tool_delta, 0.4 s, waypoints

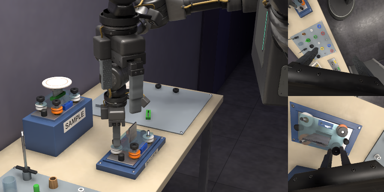R -75 658 1154, 0 100 0, 10 0 -100, 24. L -40 328 748, 0 100 0, 49 0 -87, 110. Camera 728, 1 41 91, 100 -1 0

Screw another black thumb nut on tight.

R500500500500500501515 L500500500
